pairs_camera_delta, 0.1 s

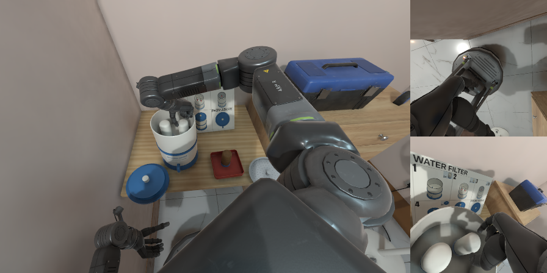R -99 -72 662, 0 65 76, 67 -57 48, 31, tips 12 15 124, 15 78 125, 7 43 67, -10 41 59, -22 40 53. L -174 404 638, 80 8 59, 34 -87 -35, 96, tips 15 12 123, 21 -106 124, 4 -106 125, -13 -107 122, -28 -104 102. Base. Head -39 50. Camera 728, 0 -64 -76

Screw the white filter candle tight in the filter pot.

R: position x=+3 y=-24 z=-30 rotation rx=+0.0 ry=-0.3 rz=-0.4 grip=+3 thumb thumb_x=+2 thumb_y=-2 thumb_z=+0 index index_x=+0 index_y=+2 index_z=+0 middle middle_x=+0 middle_y=+0 middle_z=+6 ring ring_x=+0 ring_y=-1 ring_z=+3 little little_x=+1 little_y=-1 little_z=+3 | L: position x=+0 y=-2 z=-1 rotation rx=+0.2 ry=+0.0 rz=+0.0
